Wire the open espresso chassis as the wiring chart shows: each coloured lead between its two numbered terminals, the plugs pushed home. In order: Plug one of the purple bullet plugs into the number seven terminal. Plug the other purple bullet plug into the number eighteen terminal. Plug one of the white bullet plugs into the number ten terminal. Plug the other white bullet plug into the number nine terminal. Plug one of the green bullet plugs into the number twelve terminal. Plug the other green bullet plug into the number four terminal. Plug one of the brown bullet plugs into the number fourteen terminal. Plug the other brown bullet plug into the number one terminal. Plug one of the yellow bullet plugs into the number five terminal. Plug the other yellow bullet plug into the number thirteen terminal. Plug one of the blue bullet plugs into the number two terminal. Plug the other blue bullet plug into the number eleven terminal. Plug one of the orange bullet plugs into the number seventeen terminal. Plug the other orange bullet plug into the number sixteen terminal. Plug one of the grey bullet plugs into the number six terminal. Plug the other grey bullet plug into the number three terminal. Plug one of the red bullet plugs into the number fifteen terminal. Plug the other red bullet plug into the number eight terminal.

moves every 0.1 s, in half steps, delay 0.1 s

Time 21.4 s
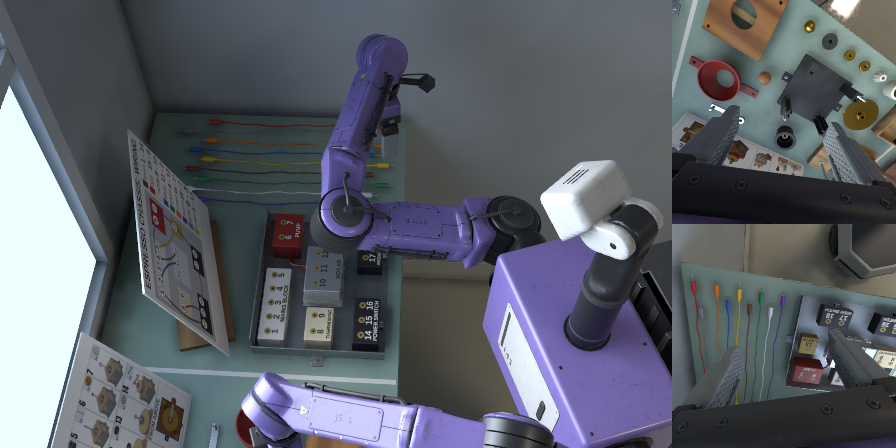C556 R513843528500600500526500404094e494800447 L470844363500600500526500404094e546765335

hold
B497500500
B489500498
B478500497
B467500495
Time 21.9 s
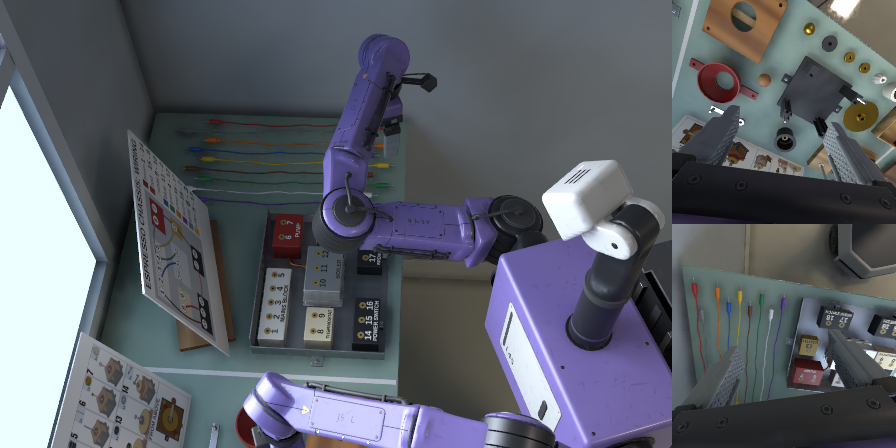C556 R514843528500600500526500403094e495800448 L471844363500600500526500403094e547765336

B457500493
B448500492
B441501491
B435501490
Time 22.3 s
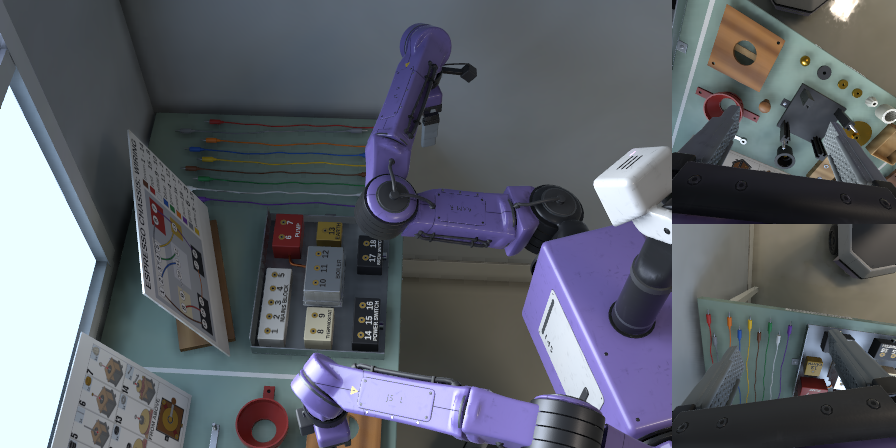C556 R537843535500600500524500403094e513800454 L490844371500600500524500403094e563765341

B432501490
B431500492
B431501491
B433501490
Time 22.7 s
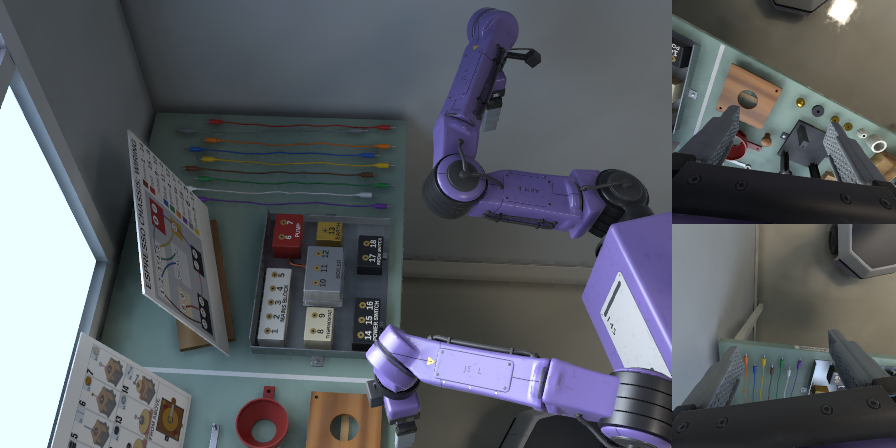C556 R569843544500600500522500402094e541800463 L517844381500600500522500402094e588765349

B438501491
B445500493
B452500494
B461500494
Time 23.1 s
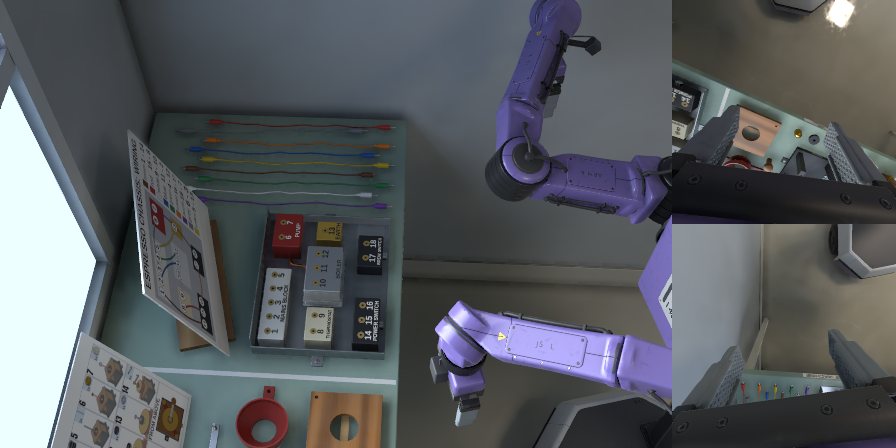C556 R597843551500600500519500402094e568800471 L542844390500600500519500402094e612765356

B472500495
B483500497
hold
hold
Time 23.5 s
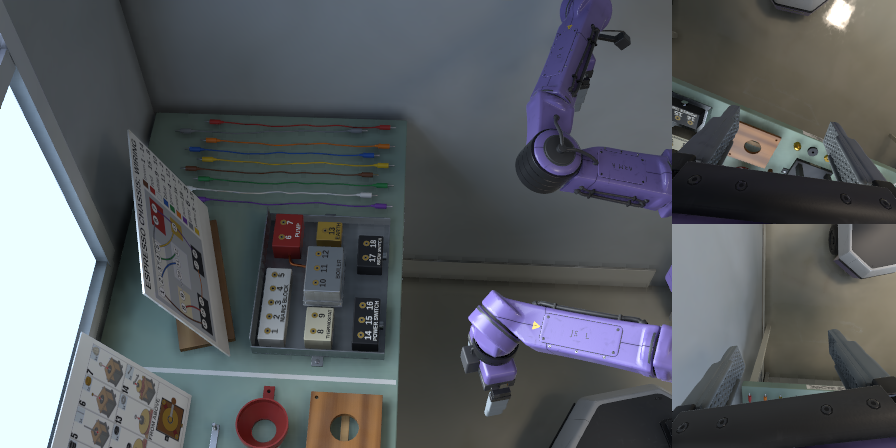C556 R609843554500600500518500402094e582800475 L552844393500600500518500402094e624765359

hold
hold
hold
hold
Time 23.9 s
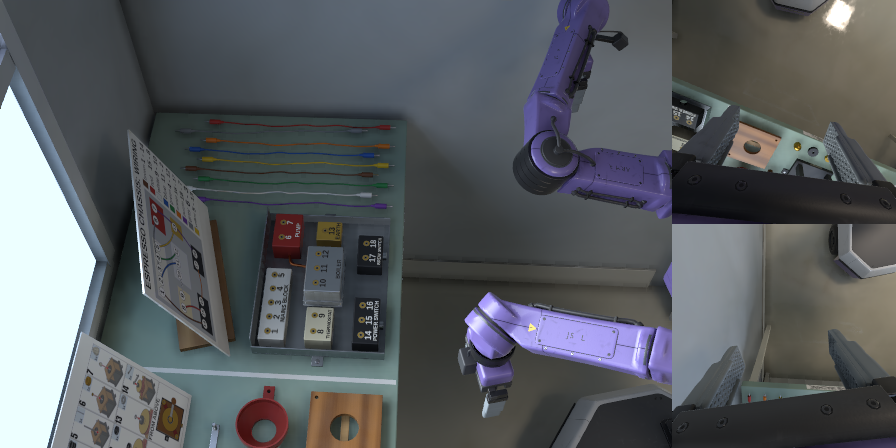C556 R608843554500600500518500402094e582800475 L551844393500600500518500402094e624765359

hold
R500504500500496500500
R504508505503492500500
R509514509506484499500e501496498
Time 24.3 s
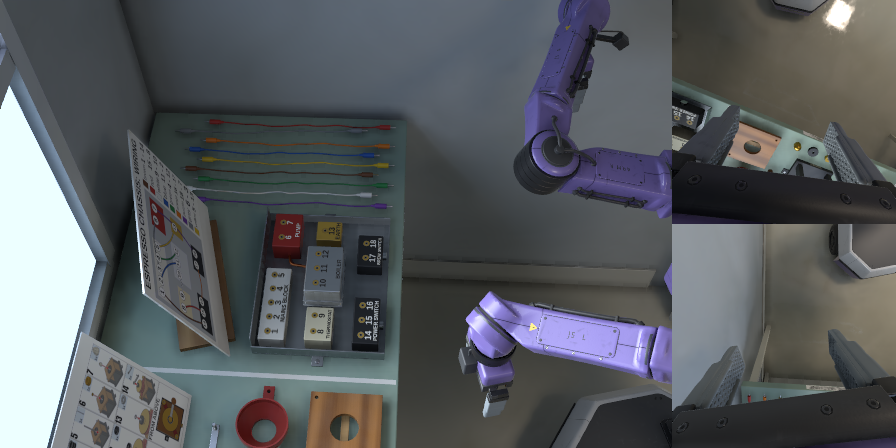C556 R608843554500600500519500402094e582800475 L551844393500600500518500402094e624765359

R514520512508478499500e502492497
R516526516511470498500e503488495
R519532521514464498500e502490494
R520538527518460495500e503488495
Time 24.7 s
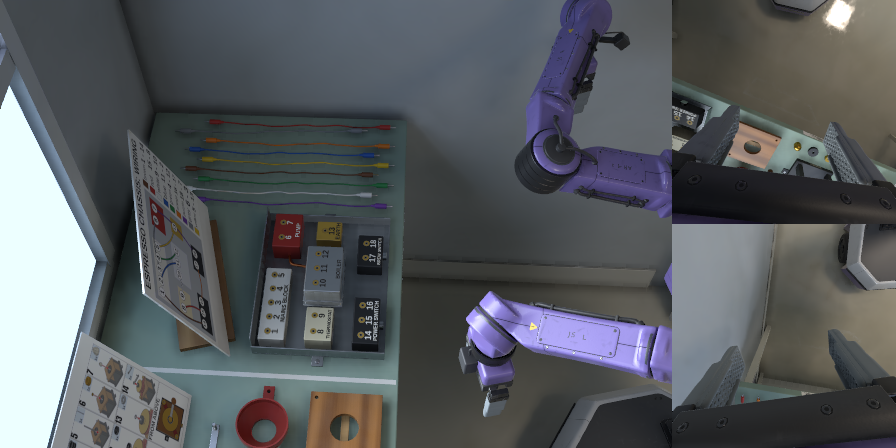C556 R610846556500600504531504405094e582799475 L551844393500600500518500402094e624765359

R524542532522456493500e503488495
R528546537526452491500e503486492
R531548539530450489500e504484491
R534548541535450485500e505482489
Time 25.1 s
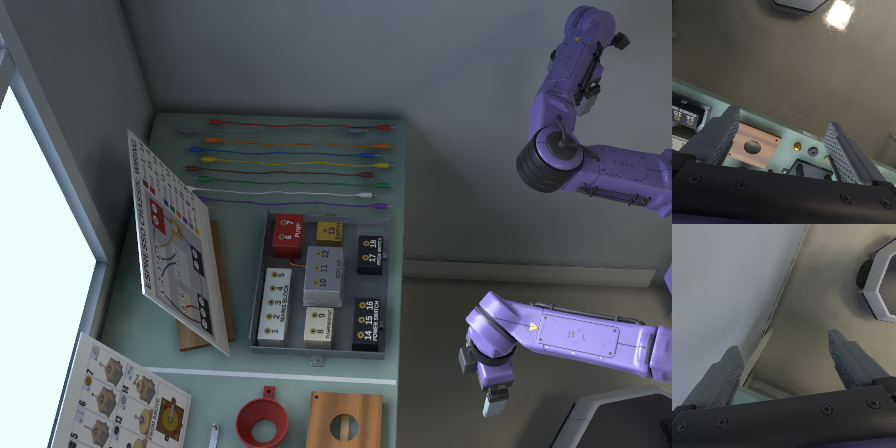C556 R614853561501599515552513416094e583797474 L551844393500600500518500402094e624765359

R536548543537454482500e505482486
R537546541541458477500e508478486
R533546536541466477500e510472485
R524546529541476480500e513464482
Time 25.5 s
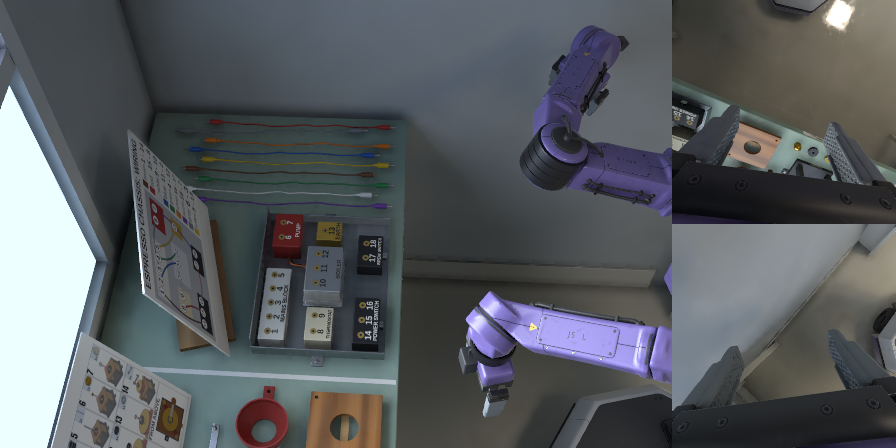C556 R619860567503595532571520432094e584794473 L551844393500600500518500402094e624765359

R501550516540492489500e520452482
R465556497539514508500e529436479
R413562471532540535500e543416477
R361558437520564565500e561400477
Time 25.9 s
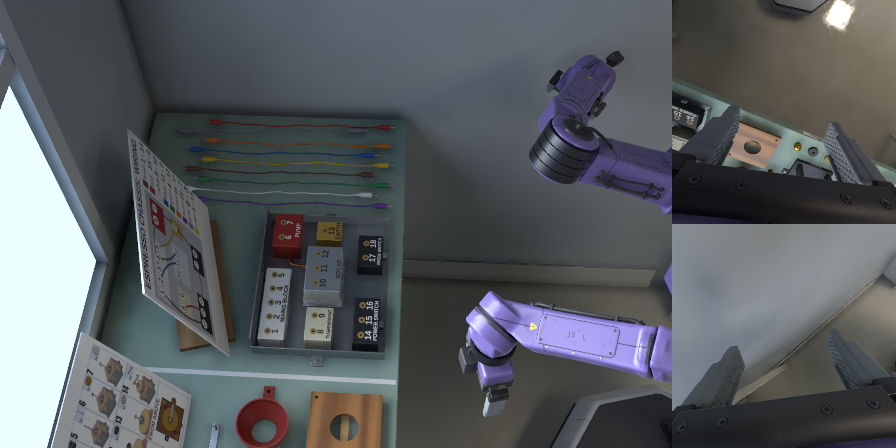C556 R620868570506586551578528444094e586787471 L551844393500600500518500402094e624765359

R317546398505584589500e576390475
R299526361493596600500e589388477
R306510331480600594500e596394485
R333500309471592575500e595408494
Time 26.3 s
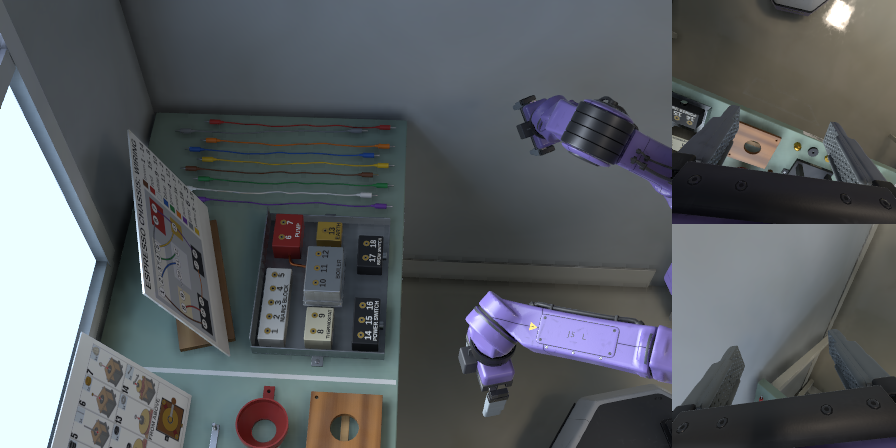C556 R592876555492581558525558422094e596772467 L551844393500600500518500402094e624765359

R372500293464578548500
R414504285463556518500
R453508286464532489500
R485510292461510468500
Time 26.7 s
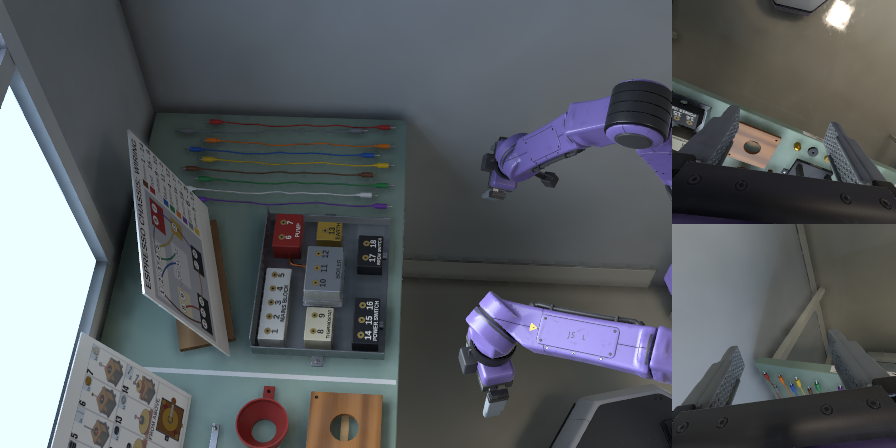C556 R573877528491587549479547414094e609759466 L551844393500600500518500402094e624766359

R507506302461492455500
R522496315461480451500
R531484331462472449500
R535474346463468452500
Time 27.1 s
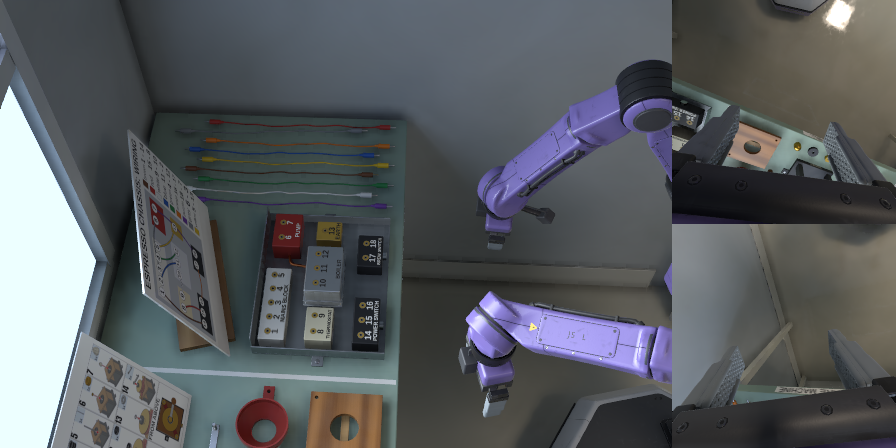C556 R573877494512595530487532406094e614756472 L551844393500600500518500402094e624766359

R536466362465466456500
R535462380467466460500
R531460400471470465500
R528460419474472472500
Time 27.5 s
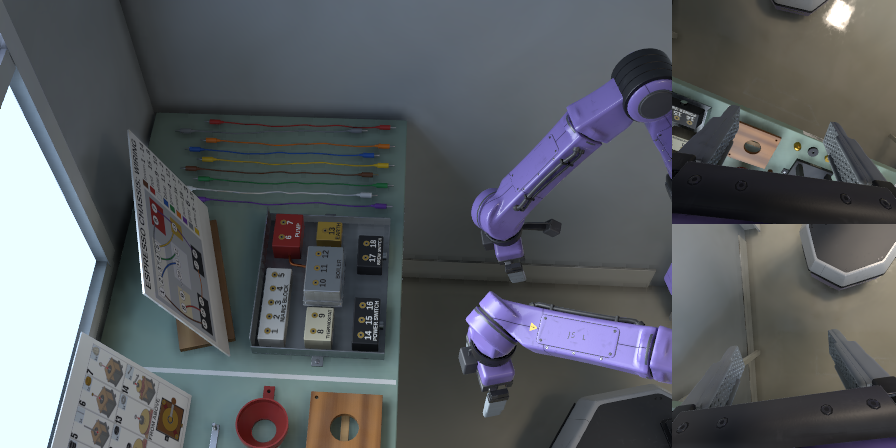C556 R579872472530594518509516402094e614756477 L551844393500600500518500402094e624766359

R523464436477478477500
R516472453483482483500
R512482469489488488500
R507490483493492493500
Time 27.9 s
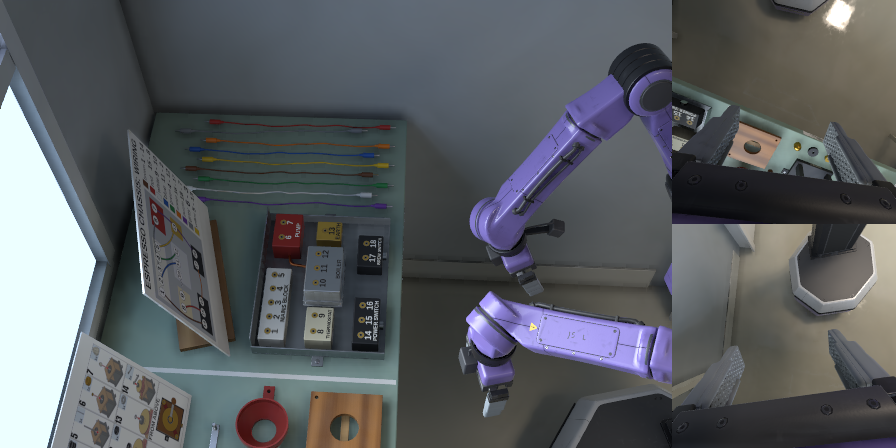C556 R582867462539591512522503403094e614756481 L551844393500600500518500402094e624766359

hold
hold
hold
R500500500
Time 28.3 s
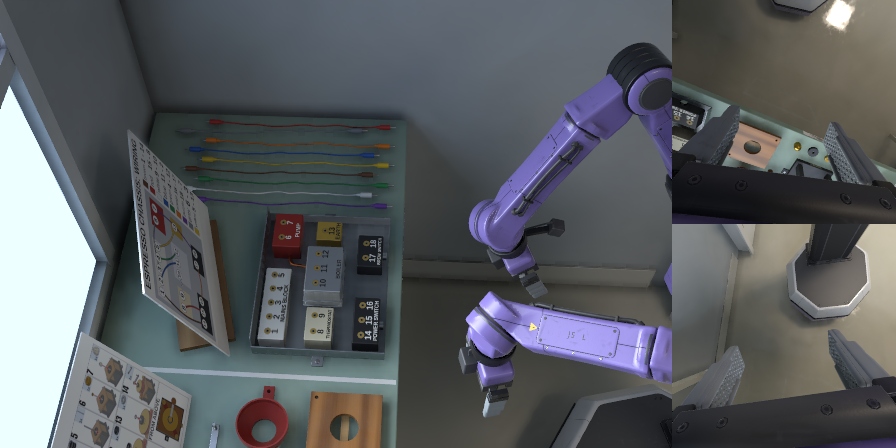C556 R583866461541591511525500403094e614757481 L551844393500600500518500402094e624766359

B501500496
B503500488
B506500476
B509500466
B511500456
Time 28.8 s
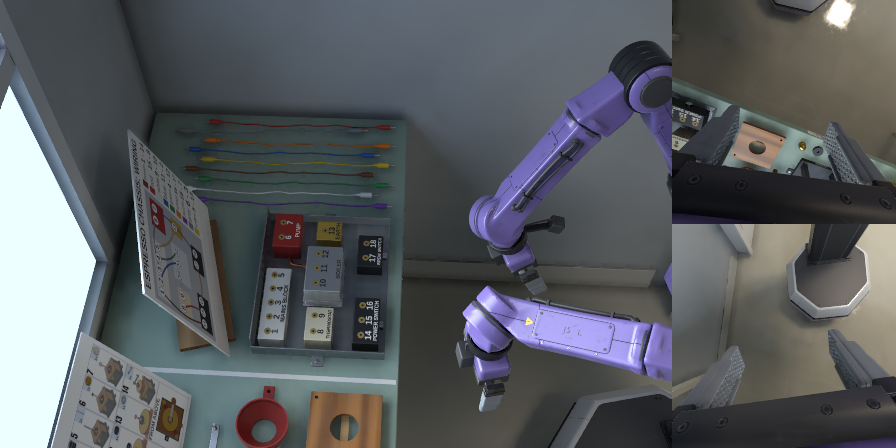C556 R583866463541591509522500402094e614757483 L549844397500600500515500401094e621766360

R500500503 L498500503 B513499447
L500500503 B515499438
B517499432
R500500503500502500500 L500500503 B518499427
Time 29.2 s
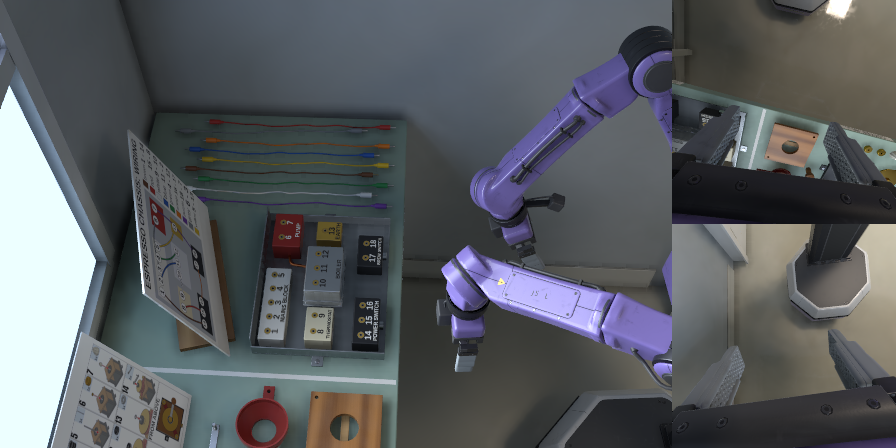C556 R586866477542591503507500400094e620757492 L542844416500600500500500400094e608766370

B520499422
B521498419
B521498417
L502500501 B520498417
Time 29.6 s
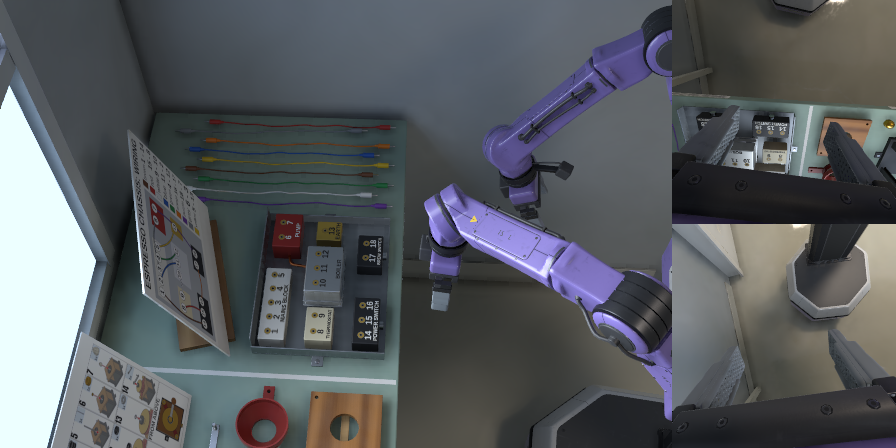C556 R594866496542591493484500401094e631757503 L538844447500600500477500403094e591766386

B520498419
B520498422
B519498426
B517499432
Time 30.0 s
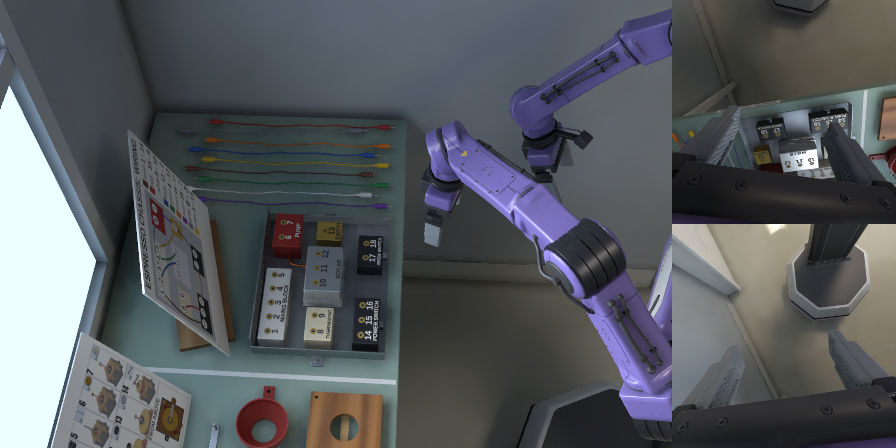C556 R606866512539591484463500407094e644757512 L540844476500600500457500410094e579766408

B515499439
B514499446
B512499453
B509499464
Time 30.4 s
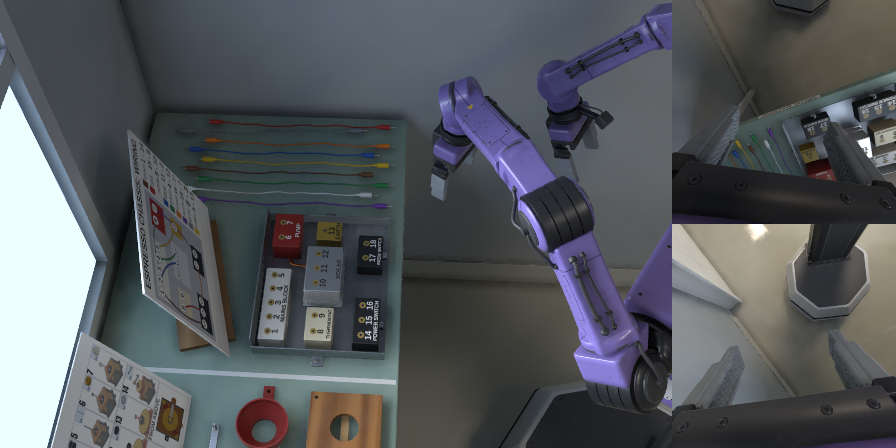C556 R620866525535591476444500417094e656757516 L549844504500600500439500421094e572766426

R498500499 L498500499 B506499474
L498498496 B503499485
R498498496500498500500 B503500496
B508500508
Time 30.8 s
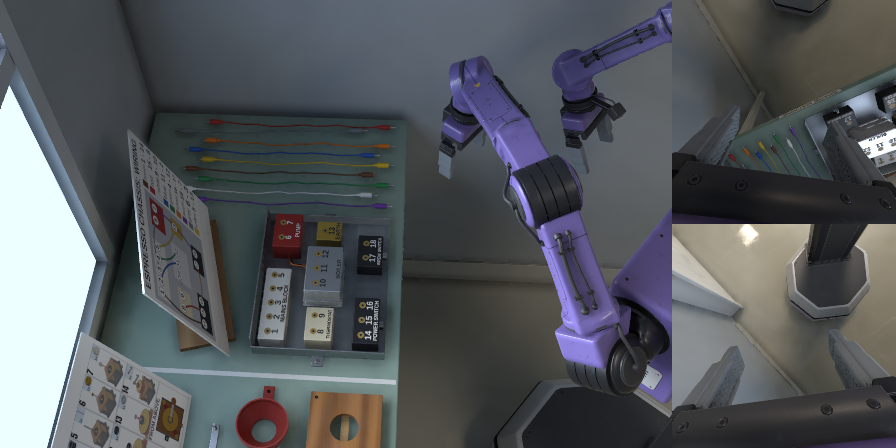C556 R626866530533591474438500421094e661757518 L553844513500600500433500426094e570766435

L497500498 B519500520
B531500532
R491504506 L490506503 B542501545
R490504503 B551502556
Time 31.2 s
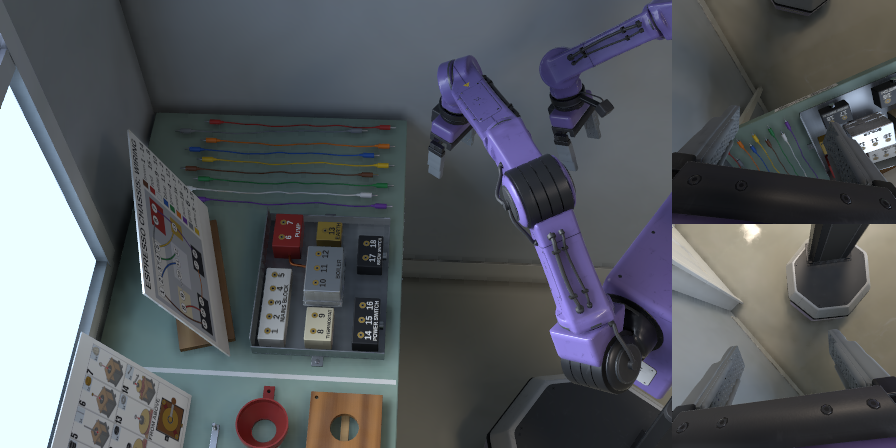C556 R617865533534591475442500419094e652757523 L545843513499600500436500423094e565765436

B558503563
L495500497 B564504567
B568505571
B569505572
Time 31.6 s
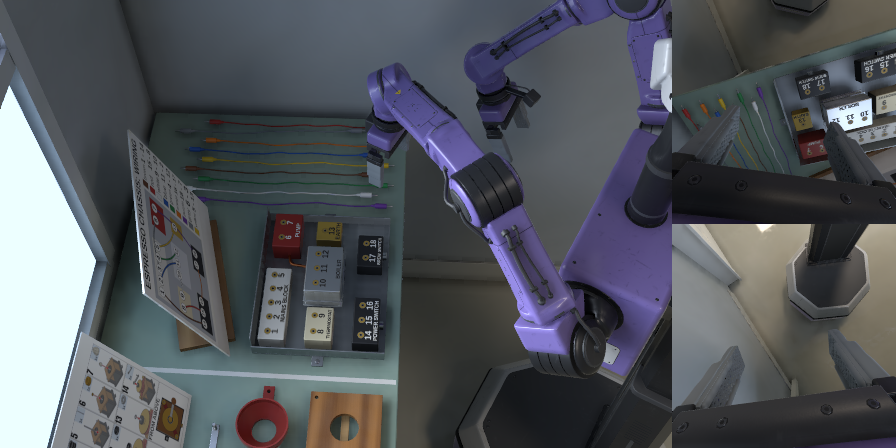C556 R580866540538591481456500410094e617757536 L512844509500600500450500413094e545765436

B568505570
B566505566
B562504562
B555504554
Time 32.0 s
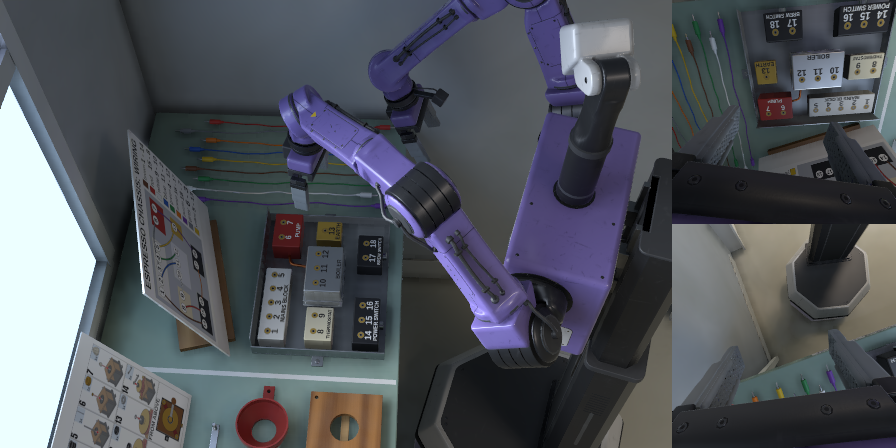C556 R535866541541590489475500403094e572757544 L474844496500600500469500405094e522765431

B546503545
L506498499 B535502534
B524502522
L509496501 B513501511
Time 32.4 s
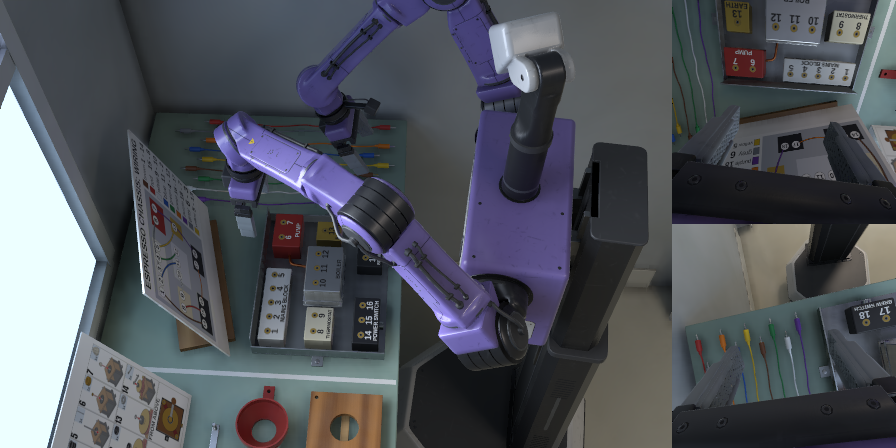C556 R503866536543590495489500401094e540757544 L450845483501600500482500402094e507765426

R508498503 L508496503
R506498502
hold
hold
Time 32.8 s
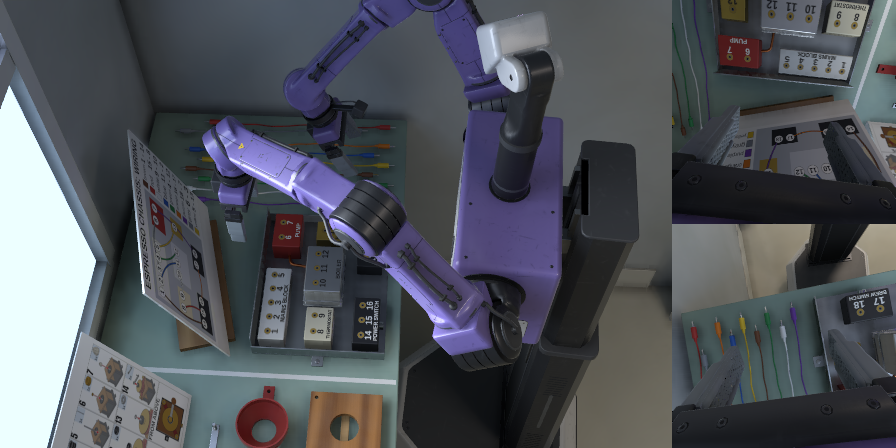C556 R500866535542590496491500400094e536757544 L447844482500600500484500401094e505765425

hold
R500520500499500494460 L502498487500498497500 B500500500
R503542500499500487460 L512494472500496493500
R503564500499498467460 L524492441497490483500
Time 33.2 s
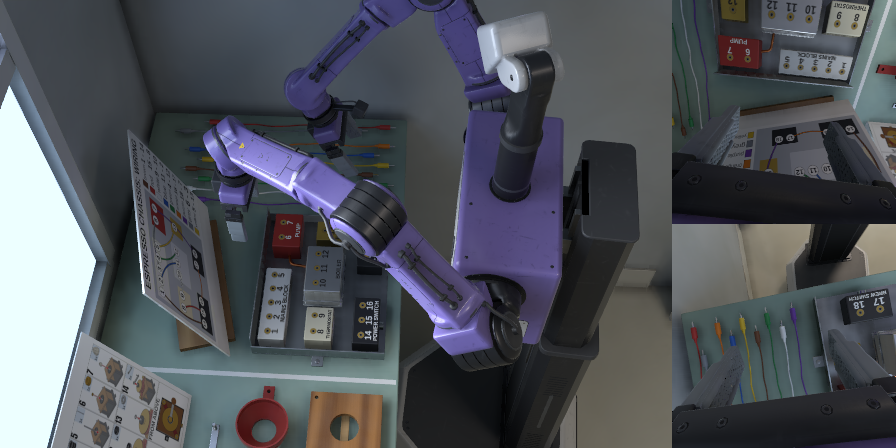C556 R500866535543590496491500400092e535757544 L447844482500600500484500401094e505765425

R498578496497498449460 L533492411498484472500
R490600486495498441500 L542494378496478461500
R486616475494498442500 L550494356497472449500
R486612471495500455500 L558498345499468443500
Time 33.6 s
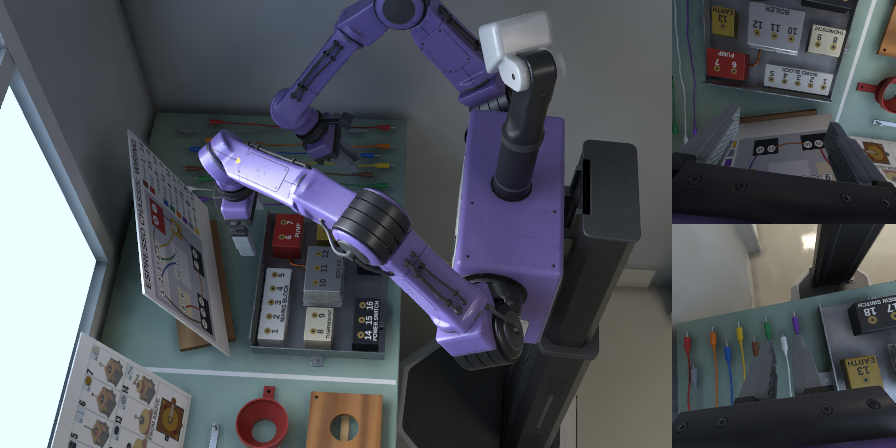C556 R500877535561579495492500400021e519769543 L452843470512599499491501400094e505762417

R490592476498500472500 L561500340500466441500
R494558484499500487500 L562504338503466441500
R497530490 L562506338504466442500
L561510340508466444500e498520378
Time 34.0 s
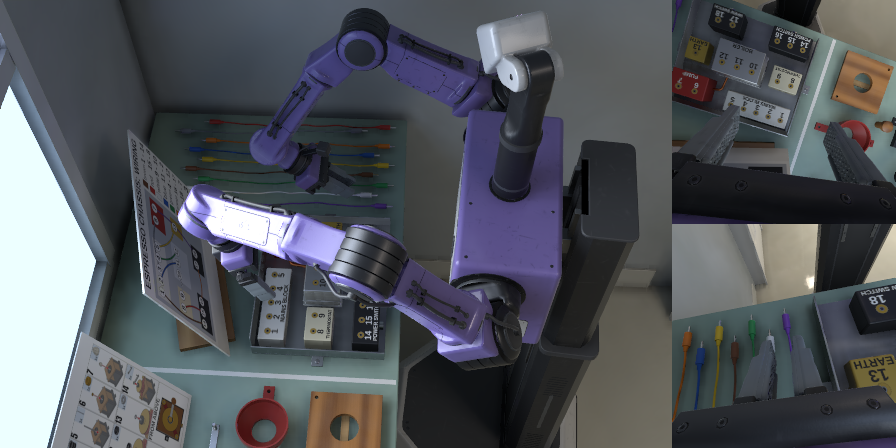C556 R498892531576564494492500400021e505789540 L460843447540592504509501400094e504761401

R500504497 L557512342508466450500e506524380
L554514343508468457500
L552514346509468467500
L548514355506472477500
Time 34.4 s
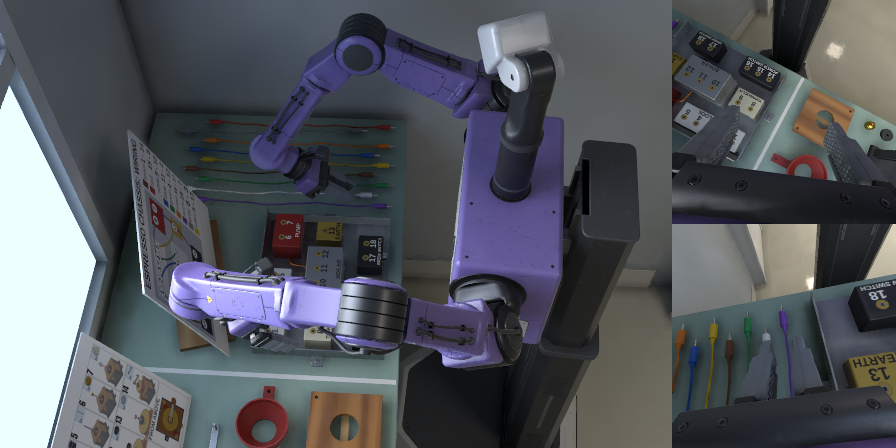C556 R498894530576564494492500400021e504790540 L469844422561578518527501404094e505764382

L542512368504478488500
L531508397500486493500
L520506426
L511502456
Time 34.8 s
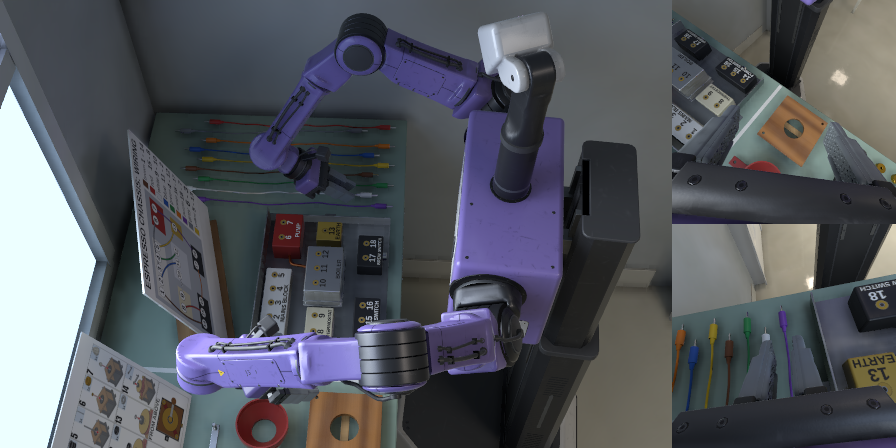C556 R498894530576565494492500400021e504790540 L476846401564571529540501408094e511766369

hold
hold
L501500496500500500500
hold
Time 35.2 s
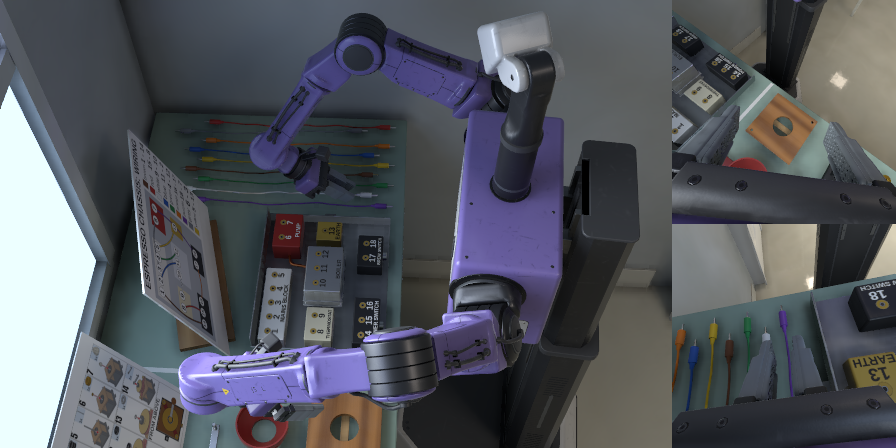C556 R498894530576565494492500400021e504790540 L477847396565571529541500409094e513766367

hold
R517506500498500499500
R537512499
R563522498498500496500
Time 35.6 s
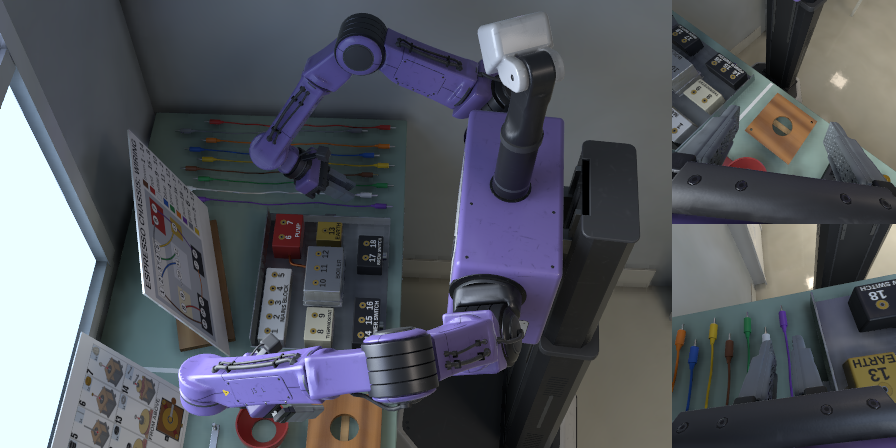C556 R498894530576565494492500400021e504790540 L477847396565570529541500409094e513766366

R581530496499500494500
R579538495500500493500
R565544494
R541540497
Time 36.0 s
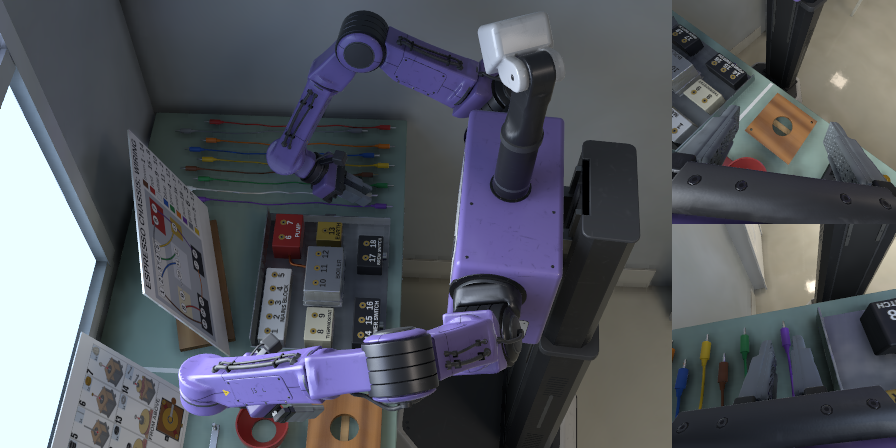C556 R508898530578563494492500400021e505790541 L477847396565570529541500409094e513766366

R523534499
Re495516507
hold
hold
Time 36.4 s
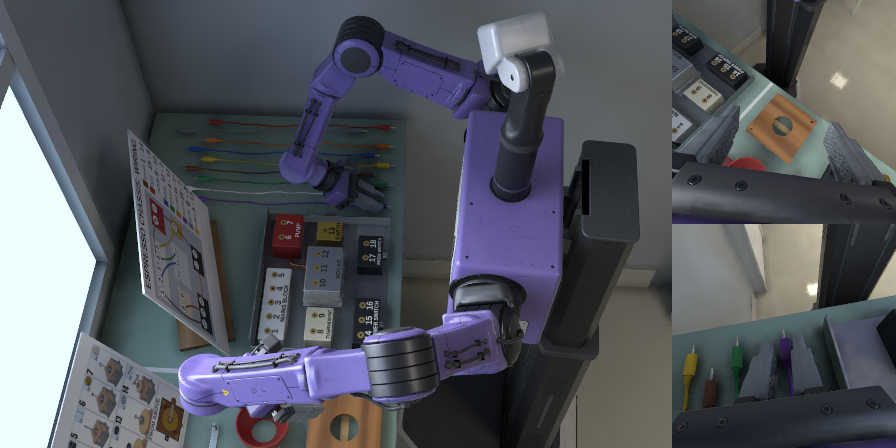C556 R514904529579561494492500400021e504793541 L477847396565570529541500409094e513766366

hold
hold
R500502500500500500479
hold
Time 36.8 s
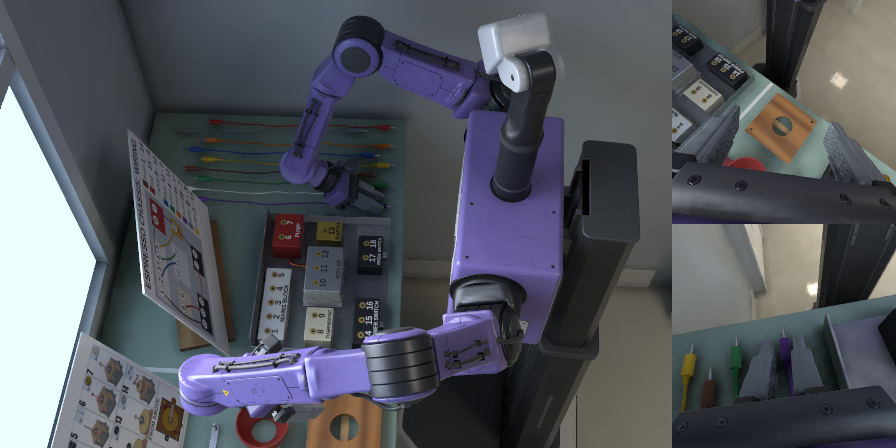C556 R514904529579562494492500400021e504793542 L477847396565571529541500409094e513766366

hold
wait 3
R513494499
R526484498
R555466495
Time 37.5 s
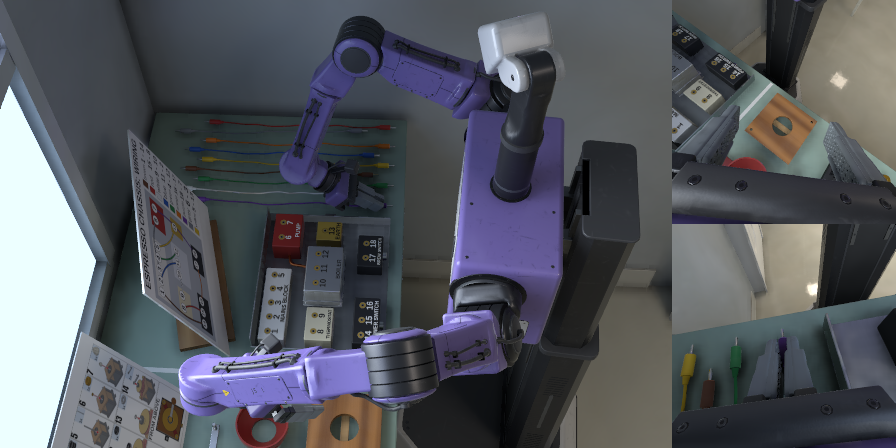C556 R514904529579561494492500400010e504793541 L477847396565571529541500409094e513766366

R579446492
R605424486
R611404481498498499500
R585386469500486497500
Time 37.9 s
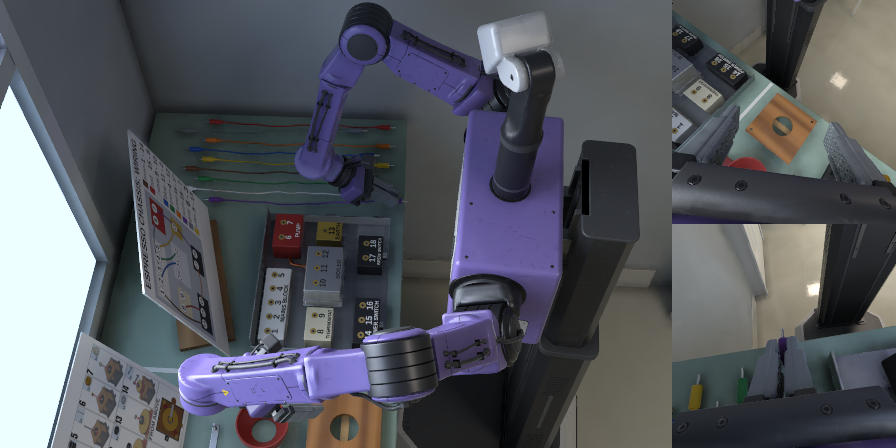C556 R524897528578562494492500400009e508784542 L477847396565570529541500409094e513766367

R540376460500472500500e573396466
R479388456501462513500 L500500500
R428408457499458529500
R396434464495460545500
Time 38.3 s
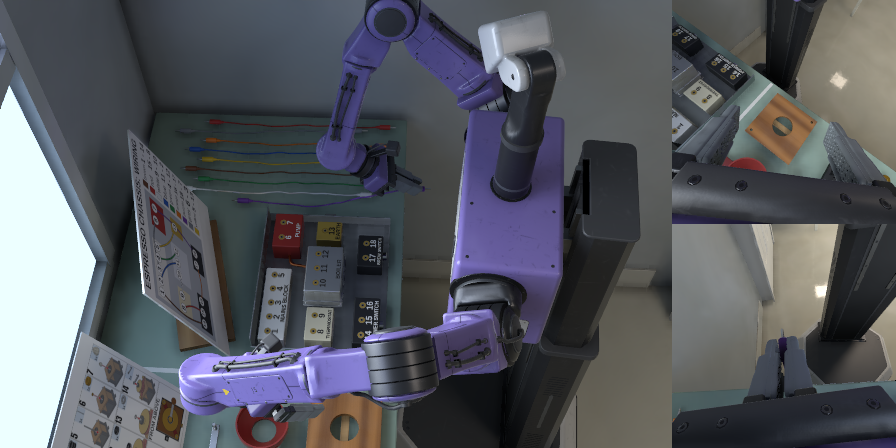C556 R533880523577564502503500400009e519767538 L477847396565570529541500409094e513766367

R380452469489462558500
R378466475486466566500
R378474478480470569500
R382482480479472571500
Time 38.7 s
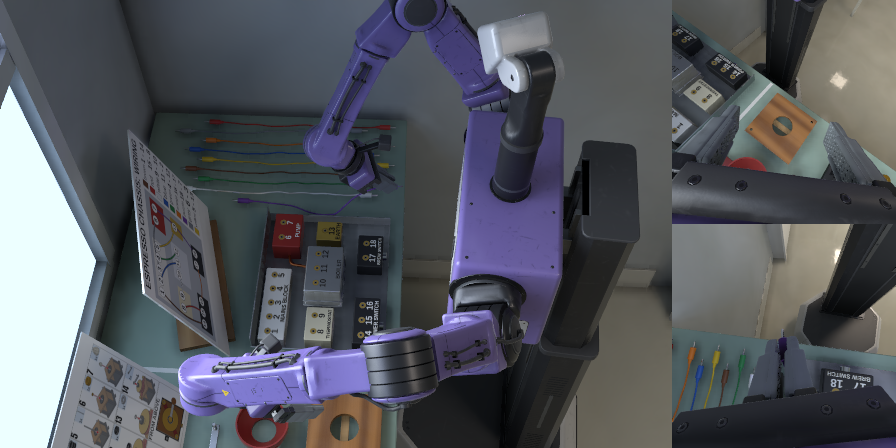C556 R516871518556582513524499403009e529758534 L477847396565570529541500409094e513766367

R385488483477474572500
R386496485474476572500
R386500488470478570500e536494550
R386506491468480570500e525504554
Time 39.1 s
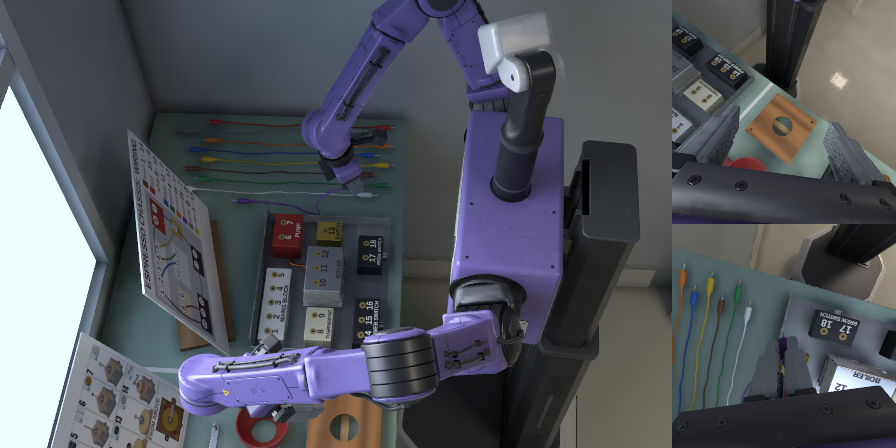C556 R499869515520598508537499407010e538754538 L477847396565570529541500409094e513766367

R388512492465480571500e514510554
R393520493465484571500e499516546
R394526494464486568500e481520533
R403532495465492563500
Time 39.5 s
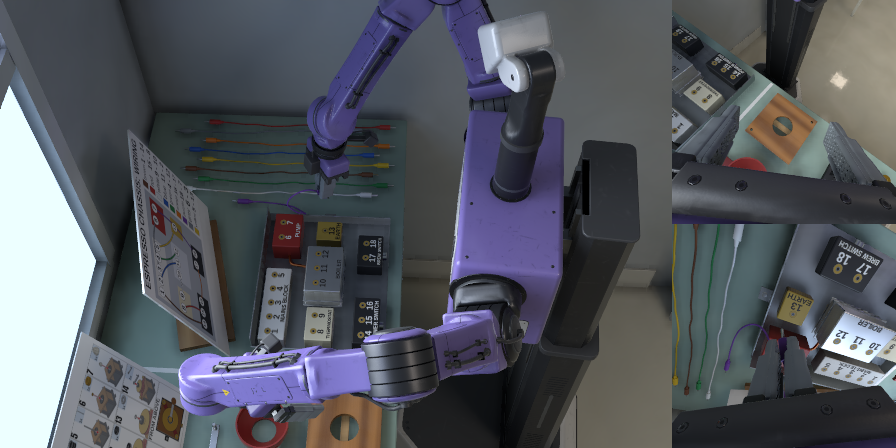C556 R483870514489599493546499411010e540755546 L477847396565570529541500409094e513766367

R412538497469496559500
R426544497473500549500
R442548496479500537500
R459548496487500522500
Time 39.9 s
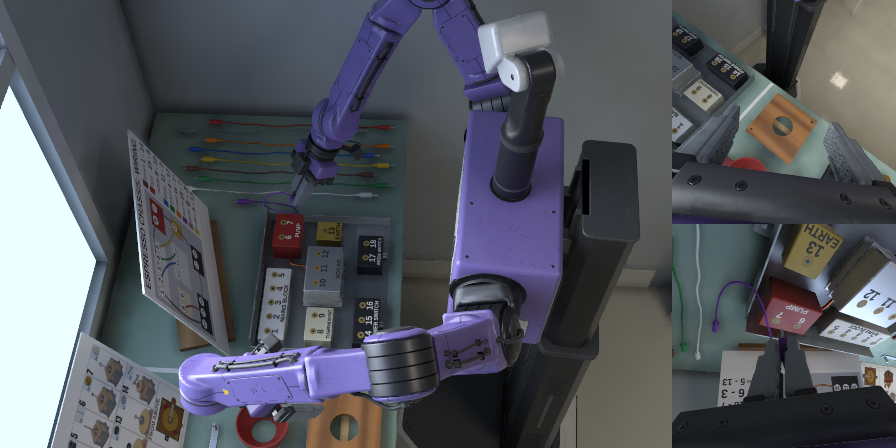C556 R467876513456586473551499414010e533759547 L477847396565571529541500409094e513766366

R475542497494500513500
R487530498
hold
hold
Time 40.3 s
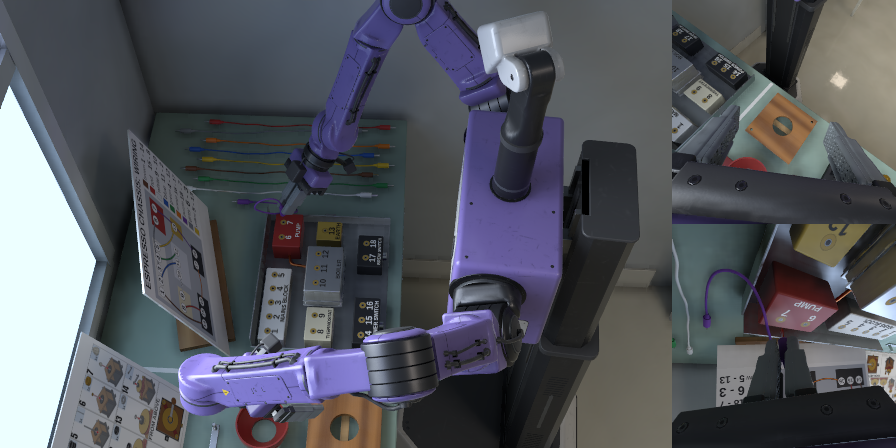C556 R461883512447579468551500414010e525764543 L477847396565571529541500409094e513766367

hold
hold
hold
R500506503
